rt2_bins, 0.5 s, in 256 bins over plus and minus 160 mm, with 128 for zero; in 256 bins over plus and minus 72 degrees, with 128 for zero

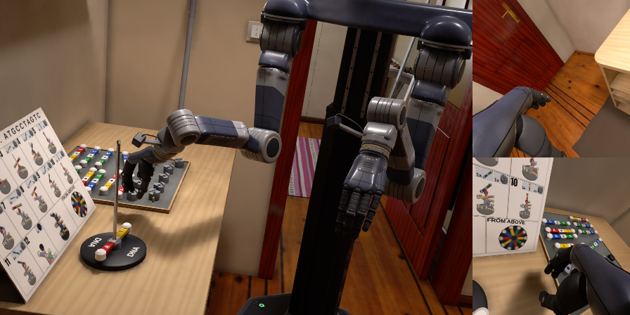R 441 -420 838, 13 -6 -99, -35 -94 2, 29, tips 15 25 124, 24 69 126, 6 69 125, -10 40 66, -21 39 59. L 472 126 951, 0 0 -100, -100 0 0, 96, tips 15 12 123, 21 -106 124, 4 -106 125, -13 -107 122, -28 -104 102. Base. Camera 1460 254 1417, -87 -35 -35, -41 90 12

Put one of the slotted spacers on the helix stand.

0 65 101 135 125 118 69 162 128 126 128 128 130 128 128 129 128 128 128 128 128 128 128 128 128 128 128 128 128 0 128 128 128 128 128 128 128 128 128 128 128 128 128 128 128 128 128 128
